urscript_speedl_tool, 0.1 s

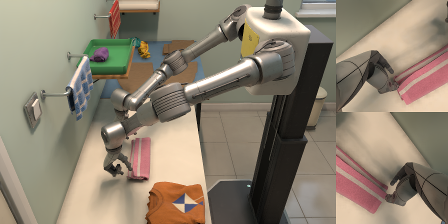R -194 931 1148, 54 82 18, -83 56 -3, 18, tips 15 27 134, 17 75 135, 7 47 80, -11 43 71. L -192 931 906, 56 83 6, 83 -56 0, 18, tips 15 -27 135, 17 -74 136, 7 -47 81, -11 -43 71. Base. Camera 984, 0 57 82, 100 1 0

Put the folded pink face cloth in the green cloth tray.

speedl(in_tool([0.005, -0.021, 0.001, -0.51, -0.05, -0.01]), a=5) # right
rq_move(205) # right
set_thumb([0.000, 0.000, 0.000]) # right
set_index([0.000, 0.000, 0.000]) # right
set_middle([0.000, 0.000, 0.000]) # right
set_ring([0.000, 0.000, 0.000]) # right
speedl(in_tool([0.007, 0.028, 0.009, 0.54, -0.02, 0.13]), a=5) # left
rq_move(206) # left
set_thumb([-0.001, 0.026, 0.010]) # left
set_index([0.010, -0.032, -0.002]) # left
set_middle([0.000, 0.000, 0.000]) # left
set_ring([0.000, 0.000, 0.000]) # left
set_base([0.000, 0.000, 0.00])
